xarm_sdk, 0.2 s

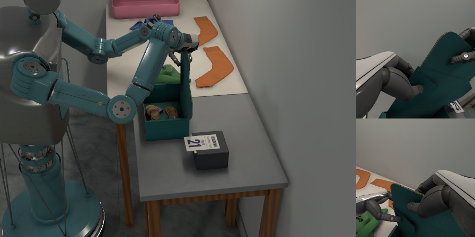R 608 -19 285, -9 62 -78, 99 16 1, 0, tips 16 41 123, 21 53 125, 4 51 124. L 603 20 201, -1 -95 -31, -100 1 0, 3, tips 14 -40 122, 20 -58 124, 4 -58 124. Base. Camera 387 -1530 1119, 10 79 -60, 99 -13 0
right.set_servo_cartesian([607.7, -19.1, 284.8, 179.2, -38.8, 99.6])
right.set_gripper_position(0)
right.move_thumb(16.2, 40.5, 123.0)
right.move_index(20.7, 53.0, 124.8)
right.move_middle(3.6, 51.5, 124.0)
left.set_servo_cartesian([602.5, 20.4, 201.3, 179.7, -72.1, -90.5])
left.set_gripper_position(30)
left.move_thumb(14.2, -39.8, 122.1)
left.move_index(20.1, -58.0, 124.2)
left.move_middle(4.0, -58.5, 123.9)
base.move(0.0, 0.0, 0.0)

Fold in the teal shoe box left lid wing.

right.set_servo_cartesian([608.6, -19.3, 274.9, 180.2, -38.3, 98.9])
right.move_thumb(15.9, 65.4, 111.1)
right.move_index(19.9, 34.2, 116.1)
right.move_middle(4.2, 46.2, 121.6)
left.set_servo_cartesian([598.9, 21.2, 199.8, 179.3, -72.0, -90.3])
left.set_gripper_position(28)
left.move_thumb(14.1, -39.0, 122.0)
left.move_index(20.5, -57.0, 123.6)
left.move_middle(4.2, -57.9, 123.4)
base.move(-0.1, 0.1, 0.0)
